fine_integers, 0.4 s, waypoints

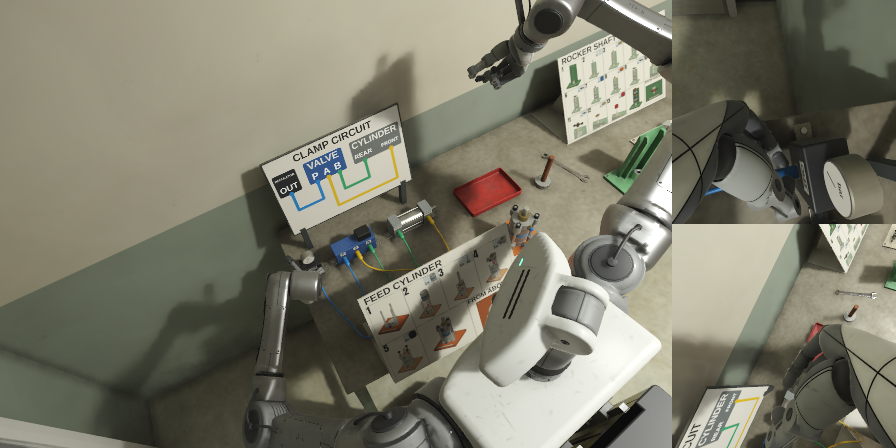R 565 -386 1341, 53 63 -58, 5 -70 -71, 12, tips 16 30 122, 18 71 123, 7 47 80, -11 43 71. L 648 132 855, 43 -67 -60, -8 -70 71, 2, tips 17 -37 122, 19 -61 122, 7 -48 68, -11 -47 60. Base. Camera 23 256 1990, 54 -20 -82, -57 -81 -17
56538,-38635,134146,-22590,2115,-6705,1233,1633,3020,12212,1798,7060,12317,685,4686,7977,-1078,4330,7087,64803,13202,85492,22753,1225,5594,163,1746,-3686,12170,1927,-6112,12226,673,-4826,6800,-1109,-4696,6002,0,0,0

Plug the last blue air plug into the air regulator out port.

56521,-38640,134143,-22599,2114,-6707,1247,1642,2997,12135,1792,7044,12312,679,4688,7930,-1079,4325,7089,64733,13240,85405,22816,1184,5653,428,1722,-3448,12132,2022,-6418,12241,672,-4758,6844,-1084,-4629,6034,9,0,-2
